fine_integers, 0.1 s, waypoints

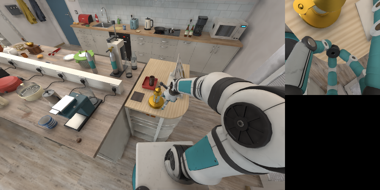R 489 -30 184, 39 -3 -92, -20 -98 -5, 22, tips 0 -17 147, 96 -31 142, 12 17 147, -12 16 147, -93 -31 143. Base. Camera 18 185 777, 65 -2 -76, -2 -100 0
48908,-2970,18401,-30520,3196,-6302,2239,0,-1669,14677,9556,-3101,14246,1188,1671,14681,-1229,1627,14692,-9345,-3052,14305,0,0,0

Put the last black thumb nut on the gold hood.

50190,1029,22234,-30666,2096,-5731,764,0,-1022,14329,9562,-3139,14234,847,1203,14470,-835,1162,14376,-9320,-3055,14321,46,-10,0
